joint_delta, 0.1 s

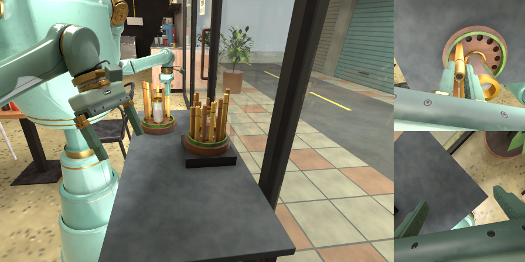R joints 32 42 -40 128 81 -126 98, 416 -217 333, 40 0 -91, 0 -100 0, 110. L joints -29 16 57 113 84 -132 18, 100 551 200, 0 0 -100, 18 -98 0, 16. Torso joints 497. Base. Camera 721 -544 567, -33 84 -44, 93 38 3

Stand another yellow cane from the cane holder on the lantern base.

L499498500502498501499484 B500500500
